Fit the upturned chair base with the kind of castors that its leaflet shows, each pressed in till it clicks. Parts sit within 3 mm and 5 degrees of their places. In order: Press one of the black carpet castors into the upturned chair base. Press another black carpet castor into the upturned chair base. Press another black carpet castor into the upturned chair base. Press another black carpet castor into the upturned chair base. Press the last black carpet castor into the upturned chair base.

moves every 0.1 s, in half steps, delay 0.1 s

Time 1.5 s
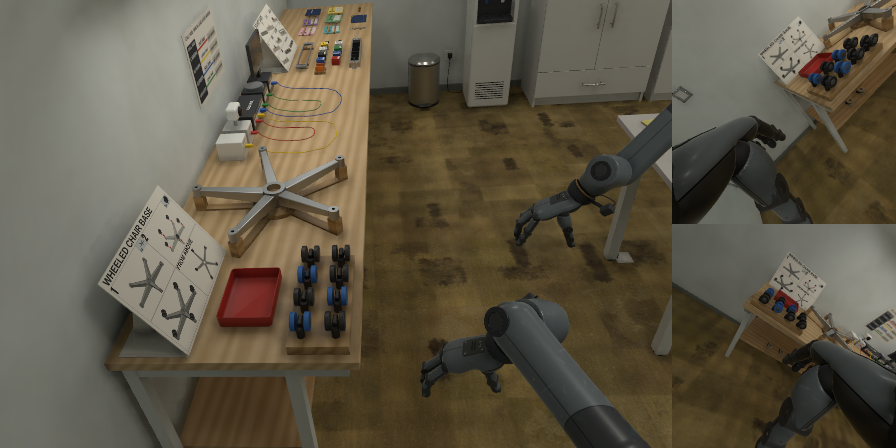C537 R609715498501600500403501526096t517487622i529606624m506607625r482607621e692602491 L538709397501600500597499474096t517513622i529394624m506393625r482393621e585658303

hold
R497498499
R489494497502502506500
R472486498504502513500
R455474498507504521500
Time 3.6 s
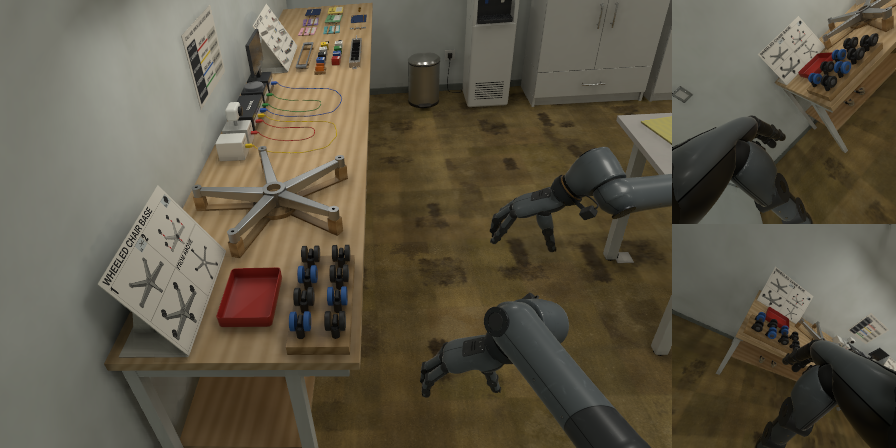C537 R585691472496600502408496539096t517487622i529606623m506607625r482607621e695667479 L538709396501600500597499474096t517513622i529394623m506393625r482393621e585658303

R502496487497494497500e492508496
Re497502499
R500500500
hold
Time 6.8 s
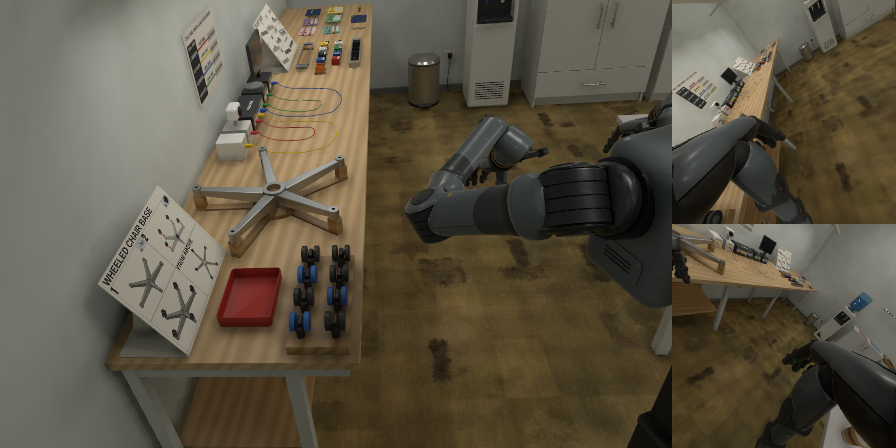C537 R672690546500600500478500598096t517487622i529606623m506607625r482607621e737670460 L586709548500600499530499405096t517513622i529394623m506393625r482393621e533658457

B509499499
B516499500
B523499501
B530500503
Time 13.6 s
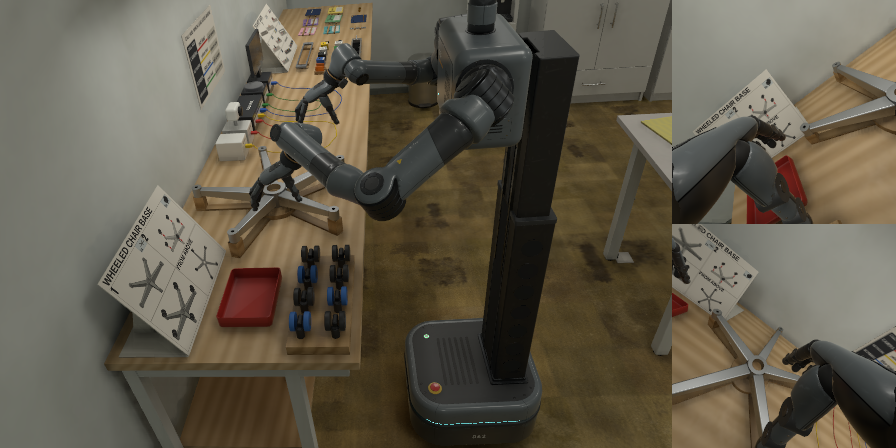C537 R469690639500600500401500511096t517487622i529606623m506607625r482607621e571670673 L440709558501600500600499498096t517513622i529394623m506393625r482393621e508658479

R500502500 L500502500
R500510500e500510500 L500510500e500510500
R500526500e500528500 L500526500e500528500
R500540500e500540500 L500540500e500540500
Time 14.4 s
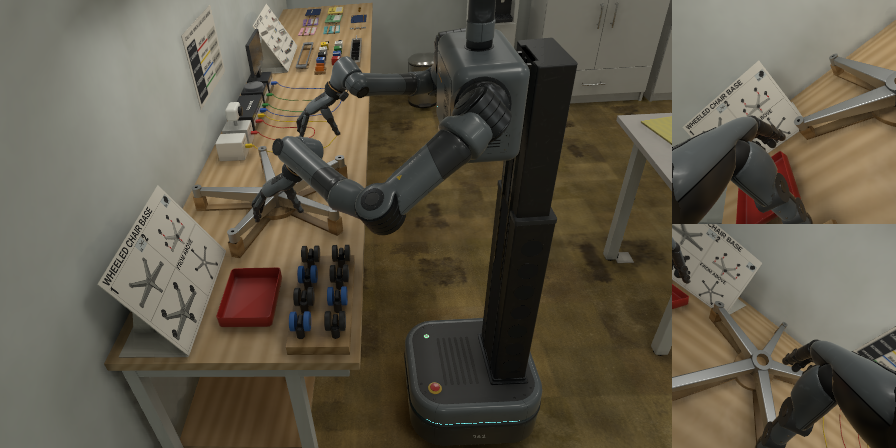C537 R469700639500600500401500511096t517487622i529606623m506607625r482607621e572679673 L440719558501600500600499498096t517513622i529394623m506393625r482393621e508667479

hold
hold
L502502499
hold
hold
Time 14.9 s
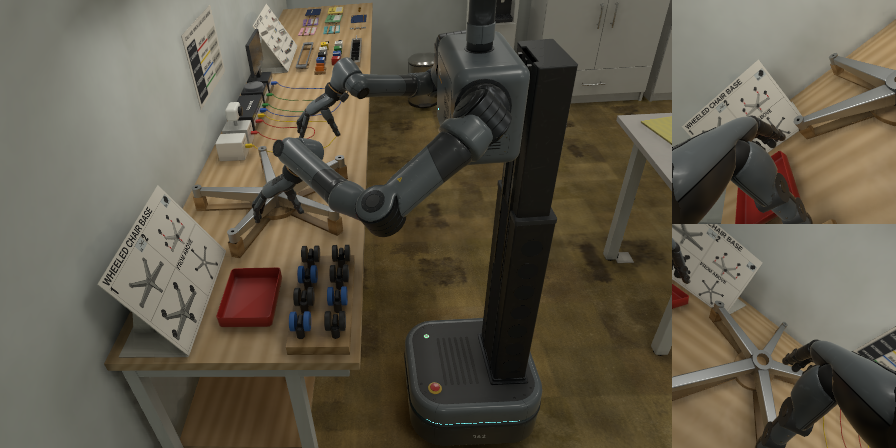C537 R469701639500600500401500511096t517487622i529606623m506607625r482607621e571680673 L440720558501600500600499498096t517513622i529394623m506393625r482393621e508668479

Rr501494501
Rr503467498
Rr505439475
Rr504444454
Rr502467450
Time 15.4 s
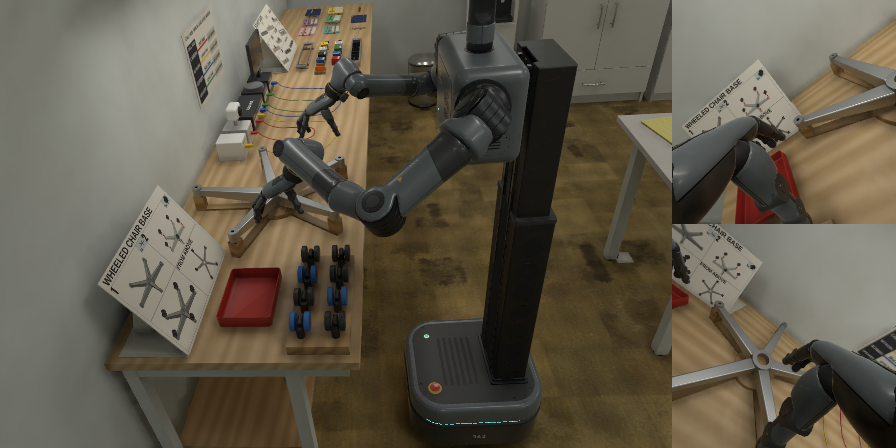C537 R469701639500600500401500511096t517487622i529606623m506607625r485573618e571680673 L440720558501600500600499498096t517513622i529394623m506393625r482393621e508668479

Rr500491471
hold
Rr500500495
R501502491t500505501i500496501m500495500r500500496 L499498490
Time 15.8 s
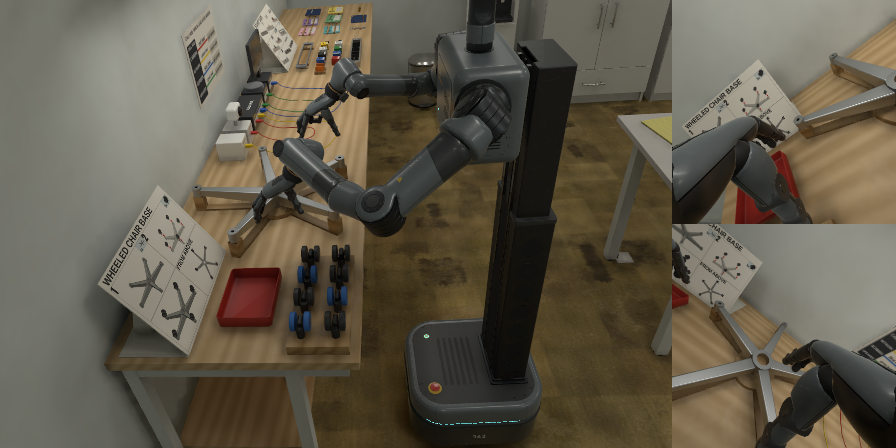C537 R469701639500600500401500511096t517487622i529606623m506607625r487540571e571680673 L440720558501600500600499498096t517513622i529394623m506393625r482393621e508668479

R504508473t500510502i499490501m500489500 L499492469
R506514452t500513502i499489501m500488500 L498486442
R509518430t500512501i499488500m500488500 L499480416
R512522412i500495500m500495500 L497476398e538480427
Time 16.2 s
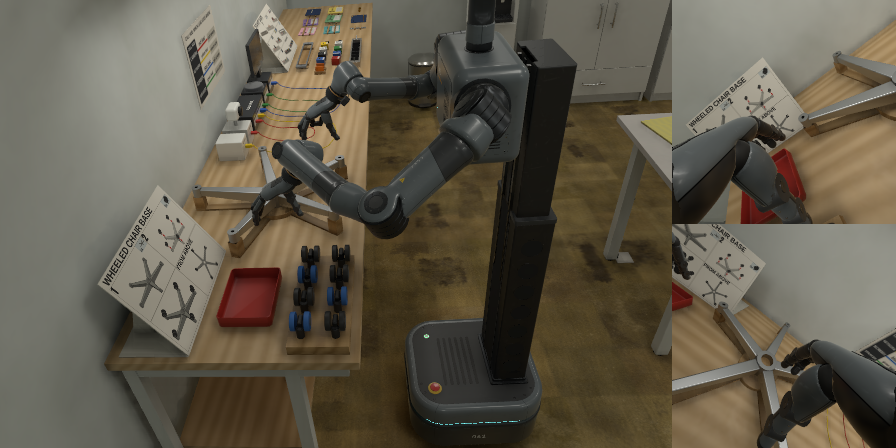C537 R470703634500600500401500511086t517495623i528597625m506598625r487540567e570682672 L440718552501600500600499498096t517513622i529394623m506393625r482393621e510667474

R515526401498500501500i500495500m500495500 L498476394e544478427
R513528395i500497500m500496500 L498476396e544472434
R513530395496498501500t500501498 L496474396e545466437
R513532395t500502500i500495500m500495500r500500499 L496474396e546462441
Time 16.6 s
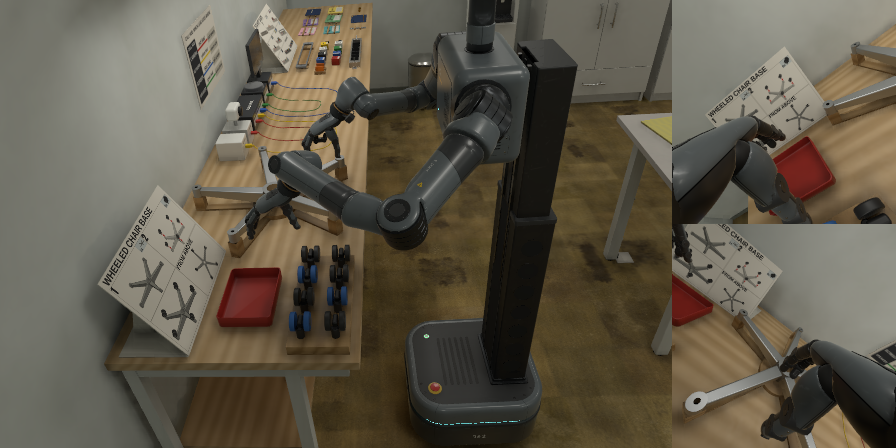C537 R473708613500600499401500511070t517503624i527590625m506590625r487540567e564688666 L439713530500600500600500498096t517513622i529394623m506393625r482393621e519662458

R515530395497498499500t500500499i500499500m500499500r500500499 L499476398e548464447
R514530393497498499500t500501500i500501500m500501500r500501500 L498476396
R515530395i500502500m500502500r500500501 L498476396
R513530395496498501500 L496474396
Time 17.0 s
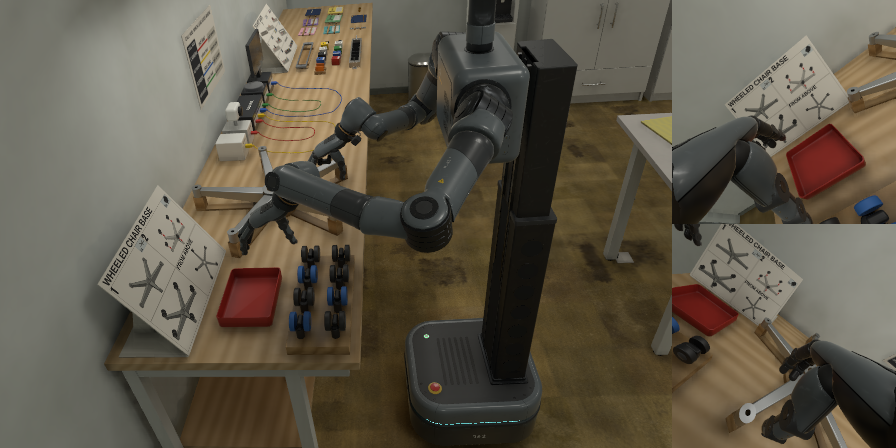C537 R476715590500600497400500510066t517504624i527587625m506587625r487540566e556695655 L439708507500600500600500498096t517513622i529394623m506393625r482393621e529654447

R513530395 L496476396
R515532396496500499500e473518435 L498476396
R515532396e473514435 L498476396
R513532401496498501500 L497478406
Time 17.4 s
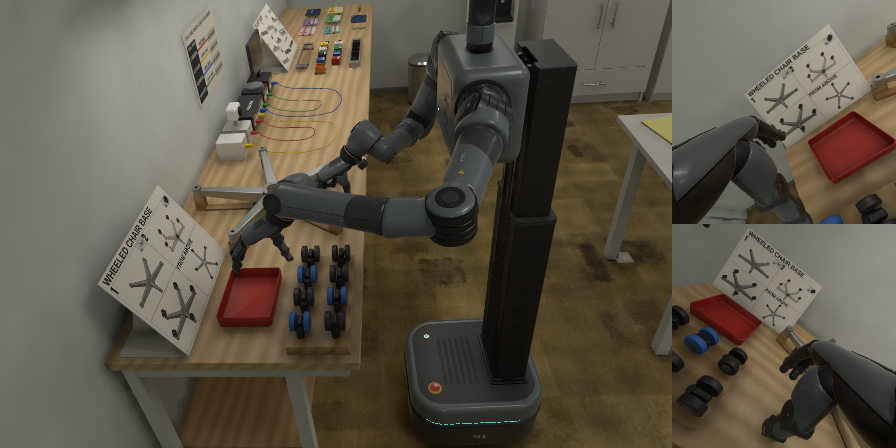C537 R479722567500600495400500509067t517505624i527588625m506589625r487540567e550700640 L438702485500600500600500498096t517513622i529394623m506393625r482393621e539645440

R509534417 L498484434
R509536436 L499490463
R506534454 L500496485
R505528469
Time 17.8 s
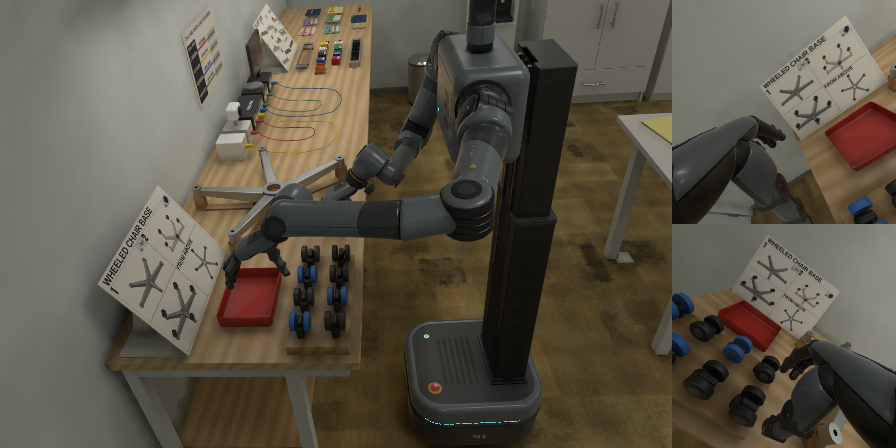C537 R481728550499600494400500509067t517505624i527588625m506589625r487540567e546702628 L438699470500600500600500498096t517513622i529394623m506393625r482393621e544640437

R502520480 L501500502
R501510489
R501504496
hold
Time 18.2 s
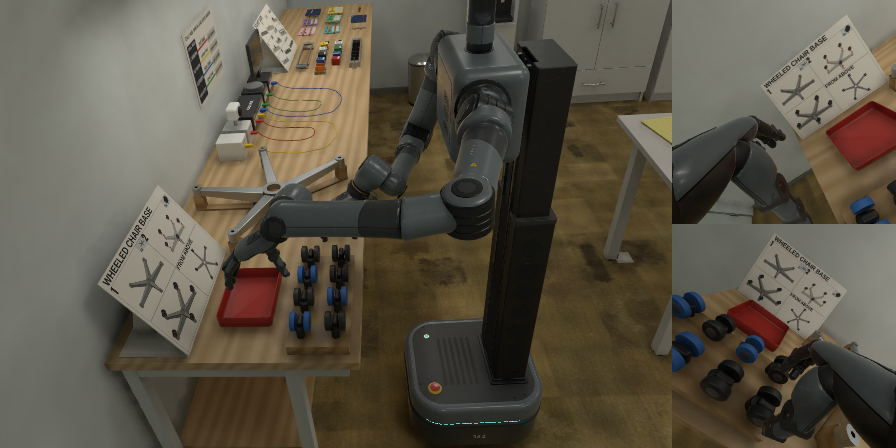C537 R482734543499600494400500509067t517505624i527588625m506589625r487540567e546703624 L438698469501600500600499498096t517513622i529394623m506393625r482393621e544640437

hold
hold
R501520502499500498500
R502540499499502496500
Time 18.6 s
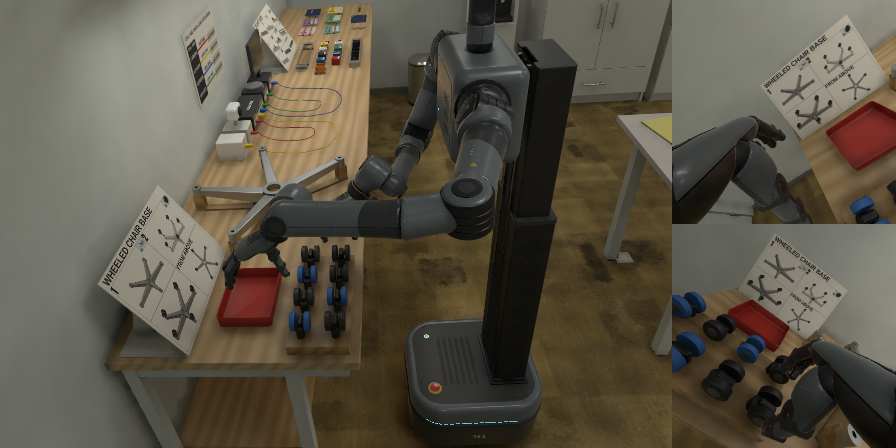C537 R482734543499600493400500508067t517505624i527588625m506589625r487540567e546703624 L438698469501600500600499498096t517513622i529394623m506393625r482393621e544640437

R502558499e506502505
R501562497497500499500t500502500i500497500m500497500e504500505
R499550498t500508500i499492500m500492500e503500503
R502532499t500511500i499488500m500488500
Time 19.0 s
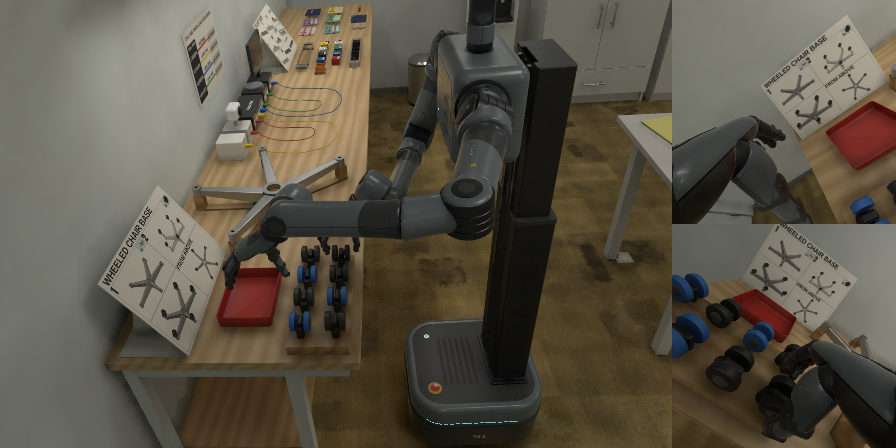C537 R482745543501600493400502509066t517505624i527588625m506588625r487540567e547703625 L438698469501600500600499498096t517513622i529394623m506393625r482393621e544640437

R502514499t500511500i499488500m500488500
R502504499t500510500i499488500m500488500
Rt500503499i500497499m500498499r500500499
Rt501517497i499492498m500493497r500500497
Rt502531493i499486497m500487495
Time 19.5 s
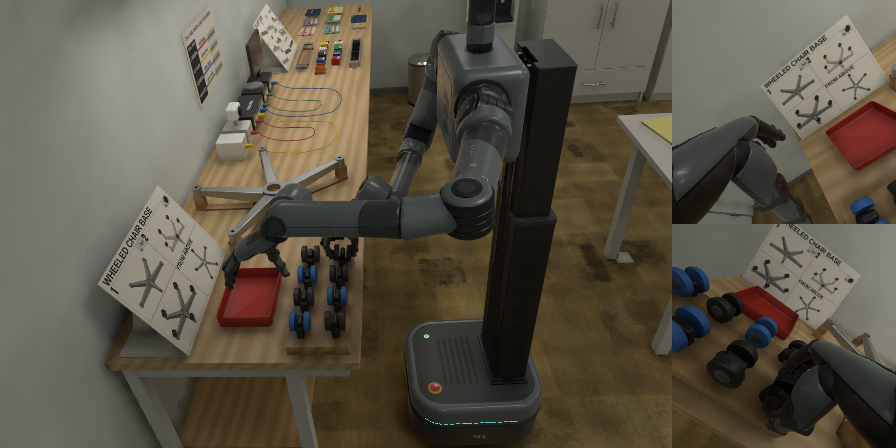C537 R482749543501600492400502509047t517513624i526577625m506577625r487540567e548703625 L438699469501600500600499498096t517513622i529394623m506393625r482393621e544640437

Rt503535491i499483497m500484495r500500497
Rt503535490i498480496m500482495r500500497
Rm500481495r500500497
R501496502r500500497
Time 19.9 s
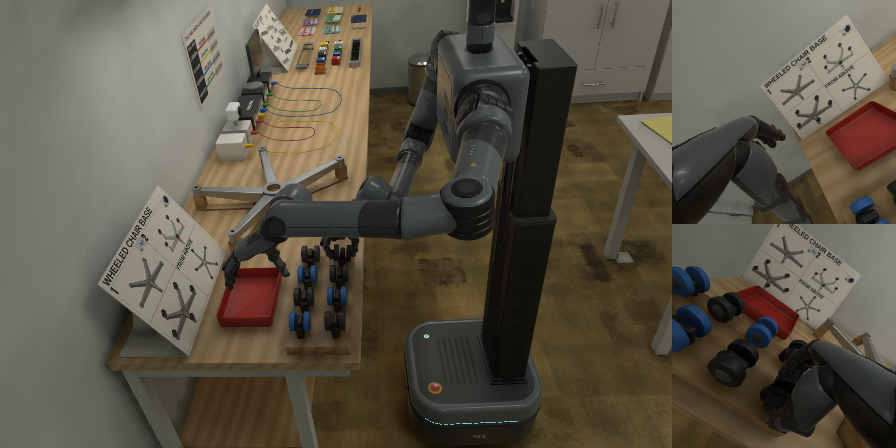C537 R482749543501600492400502509045t517516623i526578624m506578624r487540563e548703625 L438699469501600500600499498096t517513622i529394623m506393625r482393621e544640437

R501480502r500500497
R501460504
R502436506r500501497
R501416510
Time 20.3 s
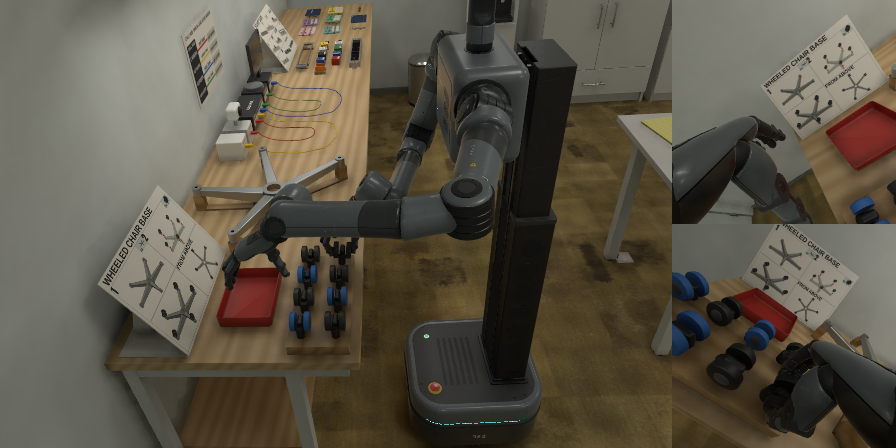C537 R482745543501600492400502509045t517516623i526577625m506577625r487540560e548703625 L438699469501600500600499498096t517513622i529394623m506393625r482393621e544640437

R499404523e485494507
R498402539502500499500r500501499e484494516
R494416561e491492530
R488432581504498499500
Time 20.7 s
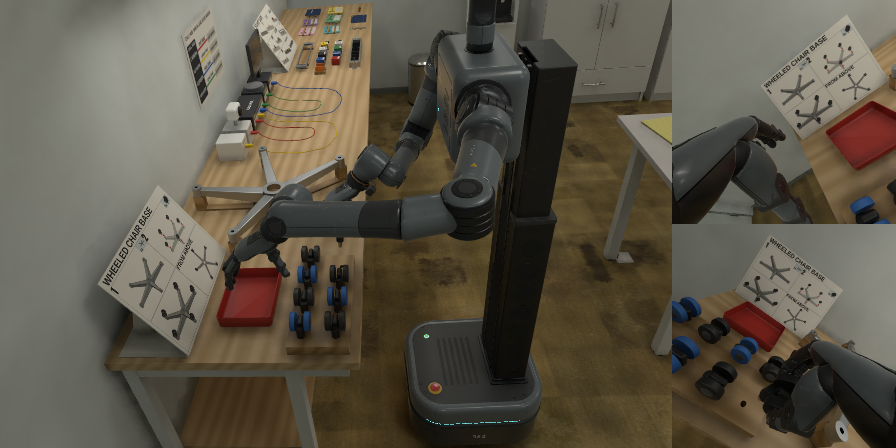C537 R482726548501600492400502509045t517516623i526577625m506577625r487541558e546702627 L438699469501600500600499498096t517513622i529394623m506393625r482393621e544640437

R485452597
R485464605504500499500
R486470607504500499500
R485472605504498499500
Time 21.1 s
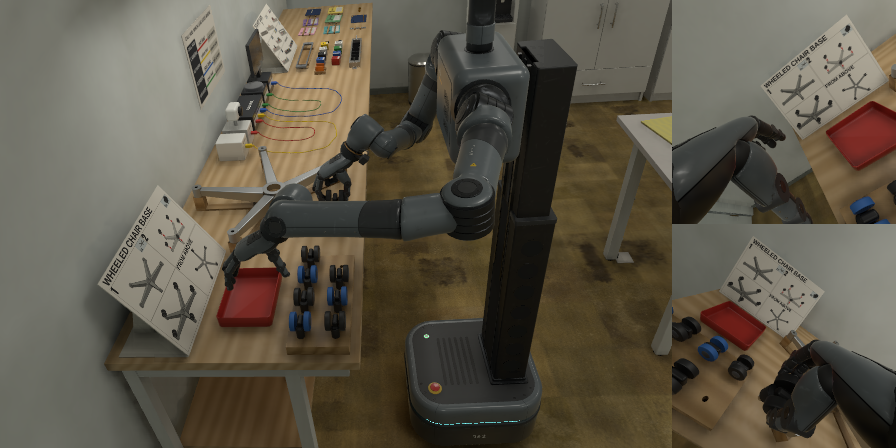C537 R479714568502600494400502508045t517516623i526577625m506577625r487542557e548700639 L438699469501600500600499498096t517513622i529394623m506393625r482393621e544640437

R487476605504498499500e528478567
R490478608e534474567
R493484609504500499500e543474562
R495488611e552472557
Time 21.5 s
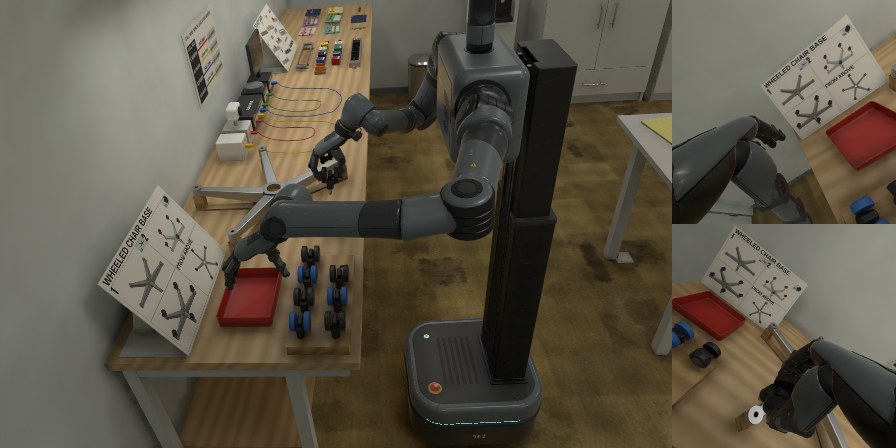C537 R477710588502600496400503507045t517516623i526577625m506577625r487542557e555696653 L438699469501600500600499498096t517513622i529394623m506393625r482393621e544640437

R502494611504500501500
R505500609504500501500
R507506609504498499500
R510510610504498499500
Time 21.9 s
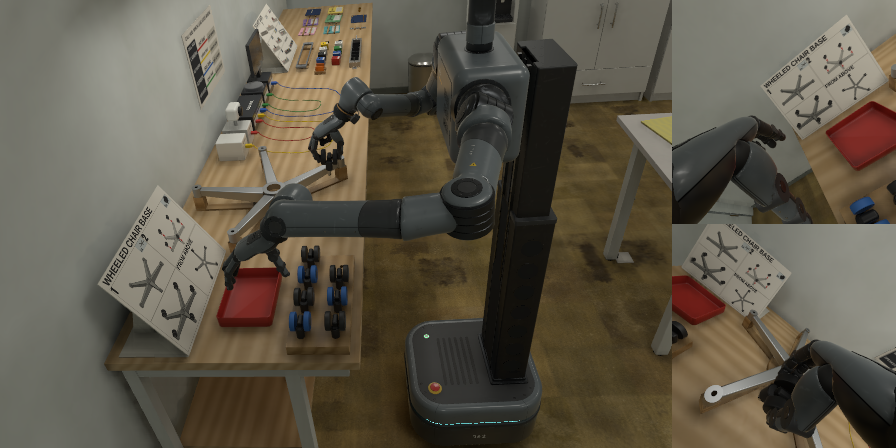C537 R476708612503600498400503507045t517516623i526577625m506577625r487542557e568690664 L438698469501600500600499498096t517513622i529394623m506393625r482393621e544640437

R514516609504500501500
R517520606504500501500
R519520605
R519522605504500499500t505535490r500501499
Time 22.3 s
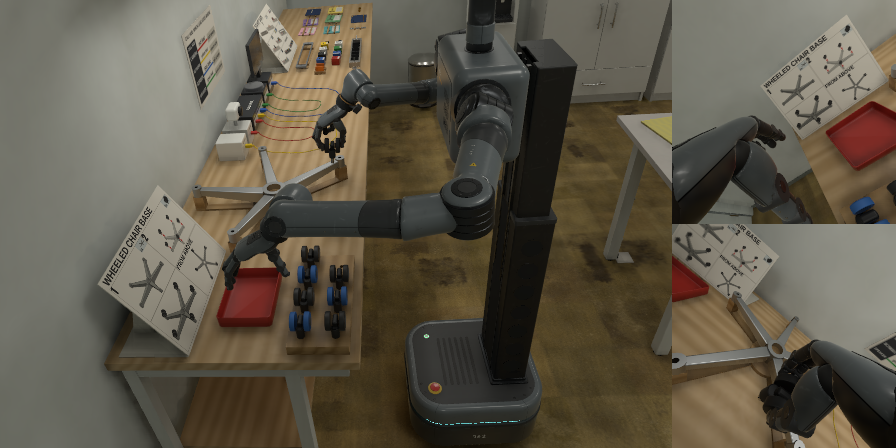C537 R479711638503600501400503506045t517516623i526577625m506577625r487542557e583683670 L438699469501600500600499498096t517513622i529394623m506393625r482393621e544640437

R517524600
R515526592
R512524578
R509524567
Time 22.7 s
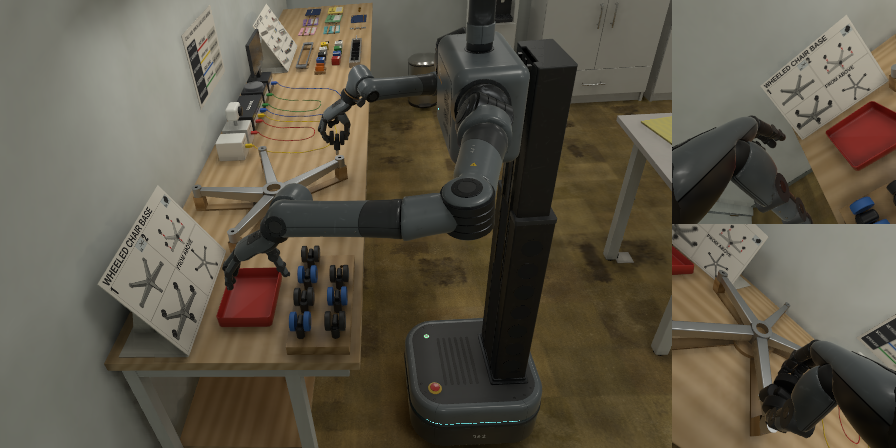C537 R482715657503600502400503505045t518515623i526577625m506577625r486543556e593678672 L438698469501600500600499498096t517513622i529394623m506393625r482393621e544640437

R506522551
R504520539
R502516525
R500508515
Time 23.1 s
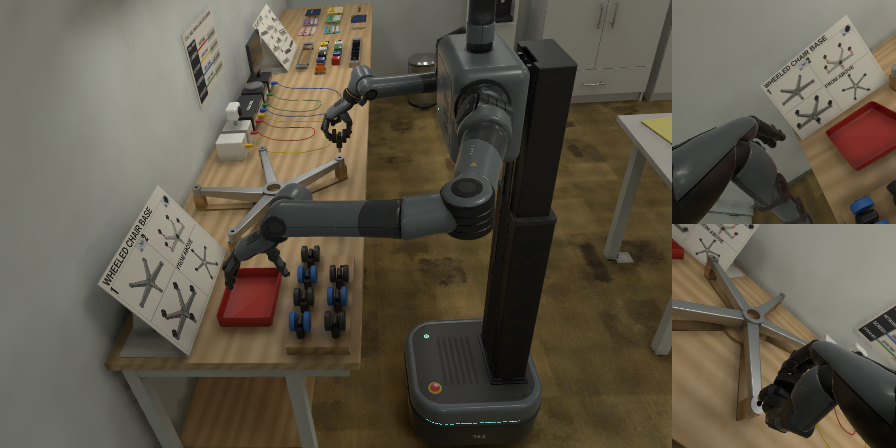C537 R484721672504600502400503505045t518515623i526577625m506577625r486543556e596676672 L438698469501600500600499498096t517513622i529394623m506393625r482393621e544640437

R500502506
R501500502
hold
hold
hold
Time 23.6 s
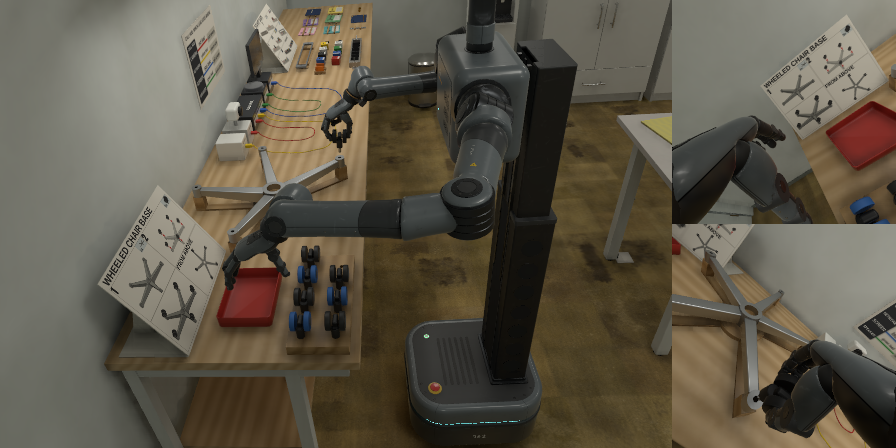C537 R484722674504600503400503506045t518515623i526577625m506577625r486543556e596676672 L438698469501600500600499498096t517513622i529394623m506393625r482393621e544640437

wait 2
R500502500
R498506501497500499500t503535490
R496508501497500497500
R496508501499500496500
R496510501499500496500
